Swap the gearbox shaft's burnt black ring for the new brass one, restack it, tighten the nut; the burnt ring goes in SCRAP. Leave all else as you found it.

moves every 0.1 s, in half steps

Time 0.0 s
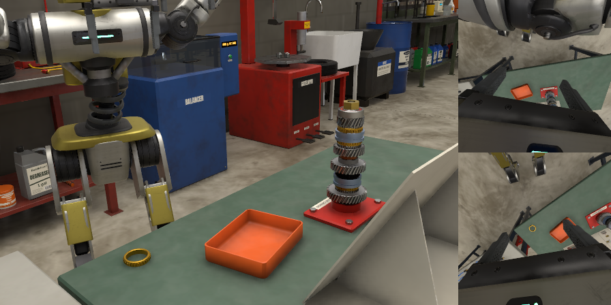C519 R447522475500600500592500540110e379479456 L474505531500600500592500540110e507466593

hold
R500504500 L500504500
R500516500e500516500 L500516500e500516500
R500534500e500534500 L500534500e500534500
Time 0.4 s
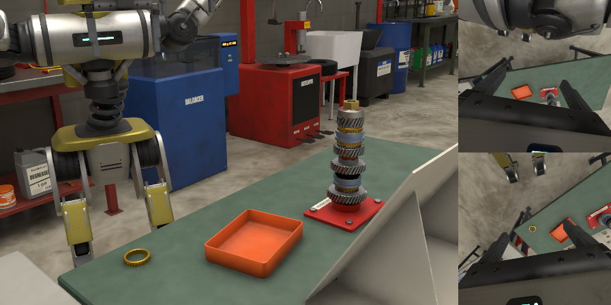C519 R447525475500600500592500540110e378481456 L474508531500600500592500540110e507468593

R500546500e500544500 L500546500e500544500
R500552500e500548497 L500552500e503546500
R500550500e500546497 L500550500e503544500
R500540500e500540500 L500540500e500540500
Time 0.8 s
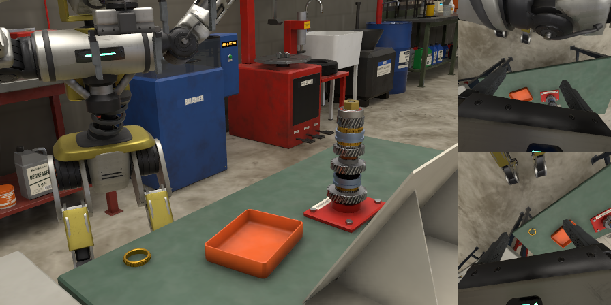C519 R447536475500600500592500540110e379491455 L474519531500600500592500540110e508478593

R500536500e500538500 L500536500e500540500
R500538500e500538500 L500538500e500540500
R500538500e500538500 L500538500e500540500
R500532500e500536503 L500532500e497538500
